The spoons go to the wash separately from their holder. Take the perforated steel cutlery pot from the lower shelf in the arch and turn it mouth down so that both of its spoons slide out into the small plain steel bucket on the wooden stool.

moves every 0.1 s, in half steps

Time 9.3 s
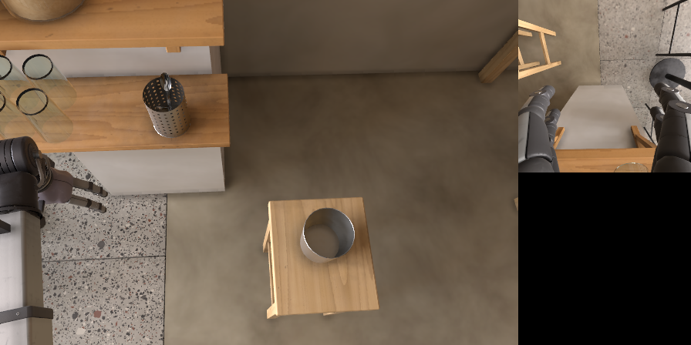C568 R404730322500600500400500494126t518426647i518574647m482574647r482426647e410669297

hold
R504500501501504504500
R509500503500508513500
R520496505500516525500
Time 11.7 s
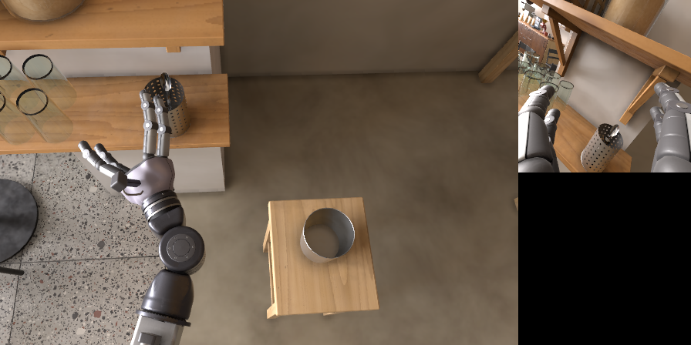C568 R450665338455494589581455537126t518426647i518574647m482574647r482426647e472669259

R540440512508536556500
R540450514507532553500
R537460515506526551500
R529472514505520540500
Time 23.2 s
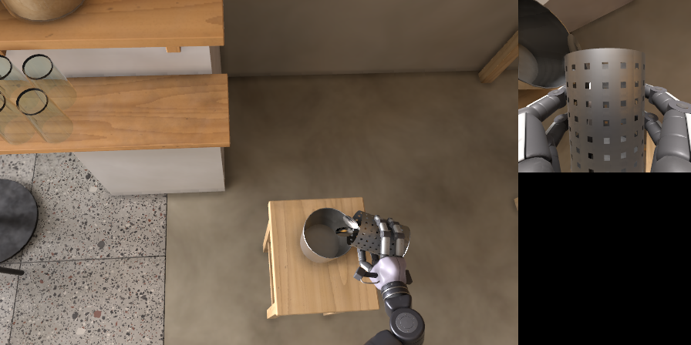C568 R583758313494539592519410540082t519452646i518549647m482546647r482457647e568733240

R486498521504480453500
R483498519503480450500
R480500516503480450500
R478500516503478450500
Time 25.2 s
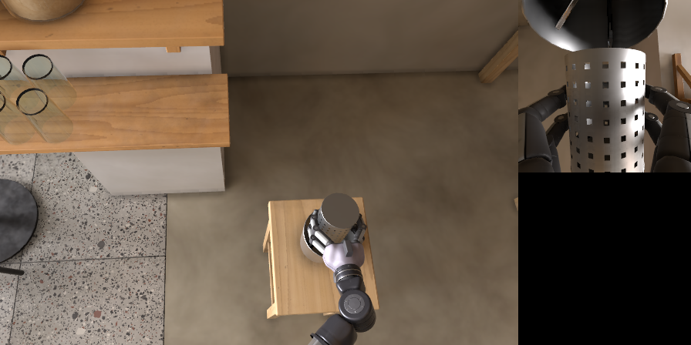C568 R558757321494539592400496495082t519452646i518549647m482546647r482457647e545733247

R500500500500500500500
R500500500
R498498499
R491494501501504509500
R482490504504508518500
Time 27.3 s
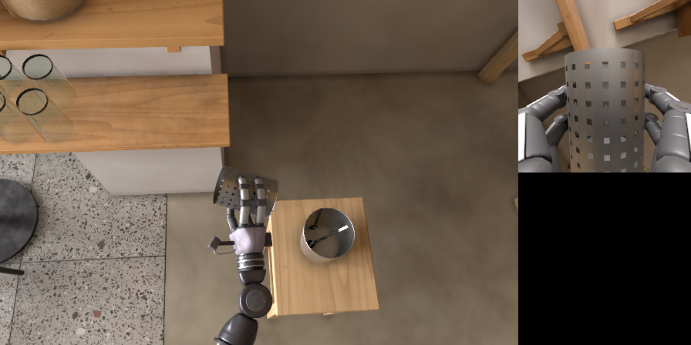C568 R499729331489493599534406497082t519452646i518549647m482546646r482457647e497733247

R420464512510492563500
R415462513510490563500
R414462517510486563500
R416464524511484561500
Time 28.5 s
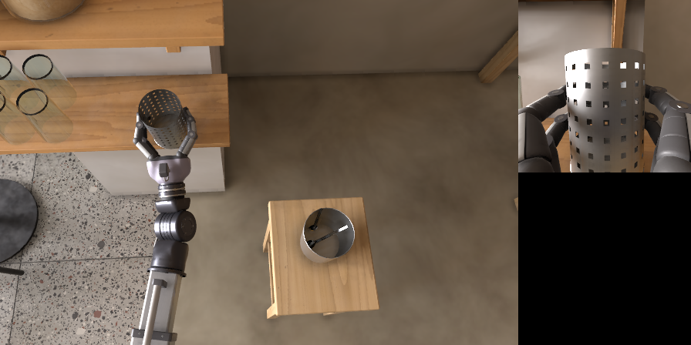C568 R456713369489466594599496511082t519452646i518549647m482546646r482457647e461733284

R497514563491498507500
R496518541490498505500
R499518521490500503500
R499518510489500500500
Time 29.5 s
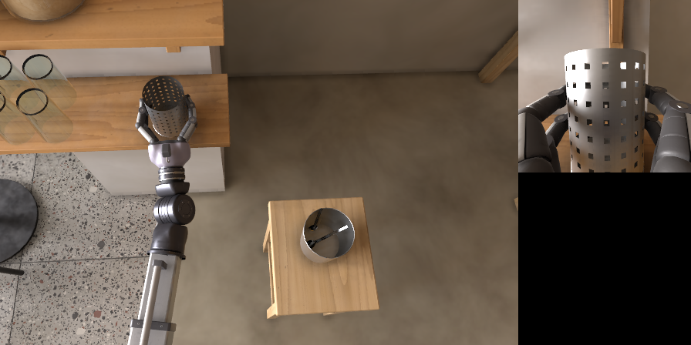C568 R456718378489475596599500511082t519452646i518550647m482546647r482457647e460733294

Rt500499500i500501500m500501500r500499500
R501504503t500499500i500501500m500501500r500499500
Rt500498500i500501500m500501500r500499500
R501502498t500498500i500502500m500502500r500498500
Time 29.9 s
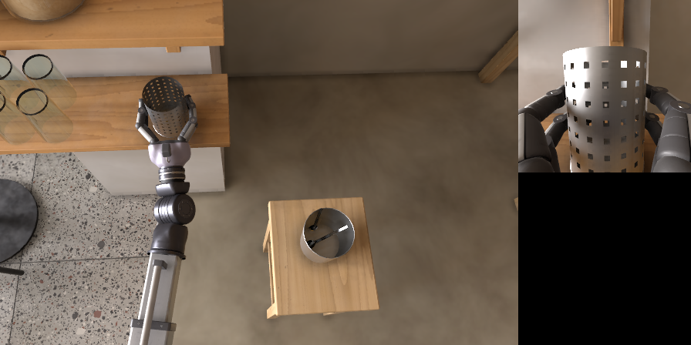C568 R456718378489475596599500511086t519449646i518551647m482548647r482455647e460733294

R501500490t500495500i500505500m500506500r500493500
R503500480t500491500i500511500m500511500r500485500
R503500467t500489500i500515500m500515500r500482500
R505500455t500485500i500517500m500517500r500481500
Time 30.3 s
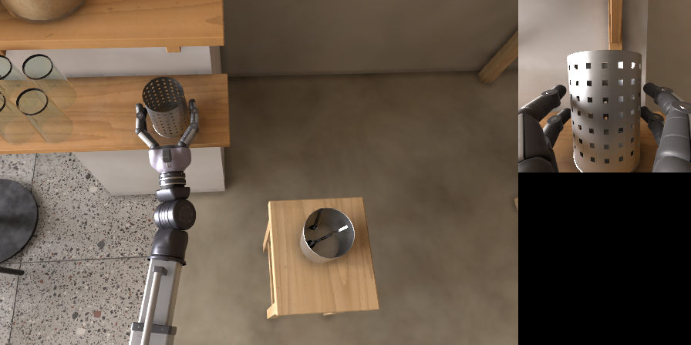C568 R456718374489475596599500511106t519440646i518562647m482559647r482441647e461733290

R507498439t500487500m500515499r500485499
R507498424
R509498414t500496500m500504500r500496500
R509500412
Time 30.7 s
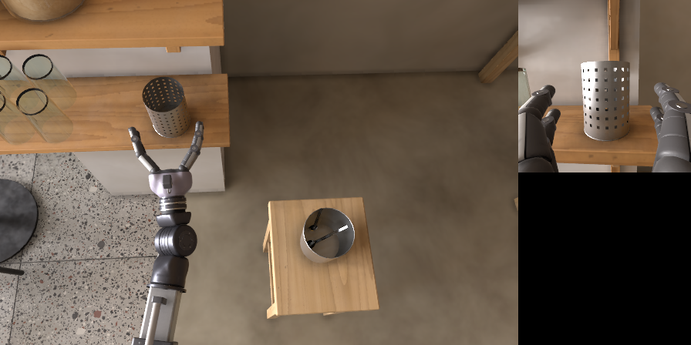C568 R458718358489475596599500511126t519427646i518574647m482574646r482426646e462733274

R509500419
R507498431
R506498451
R505500468
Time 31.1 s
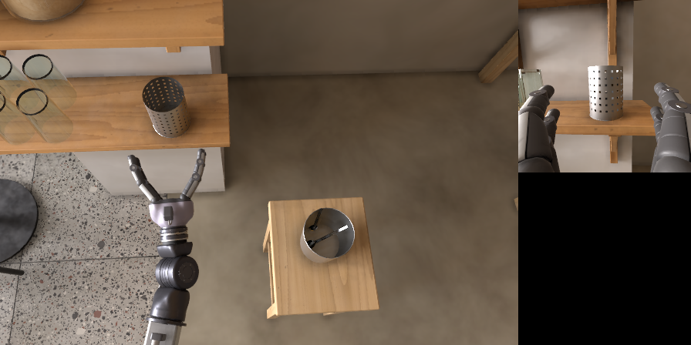C568 R460718343489475596599500511126t519426646i518574647m482574647r482426647e463733259

R501500484500500500500
hold
hold
hold
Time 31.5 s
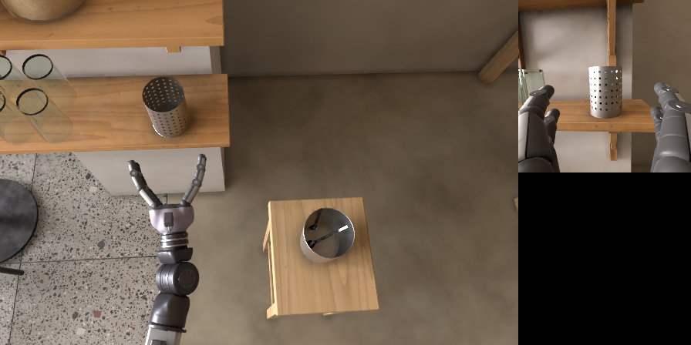C568 R460718341489475596599500511126t519426646i518574647m482574647r482426647e463733257

hold
hold
hold
hold
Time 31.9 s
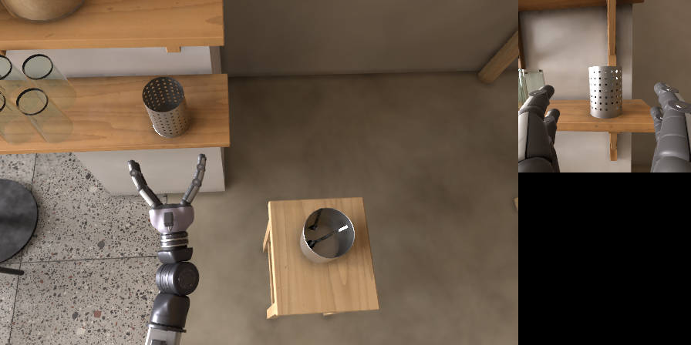C568 R460718341489475596599500511126t519426646i518574647m482574647r482426647e463733257

hold
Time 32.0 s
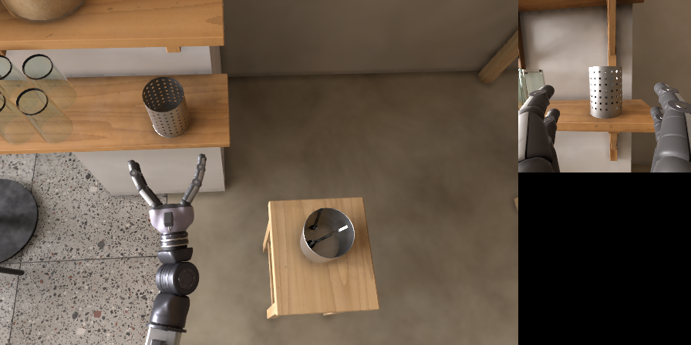C568 R460718341489475596599500511126t519426646i518574647m482574647r482426647e463733257

hold
hold
hold
hold
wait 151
done
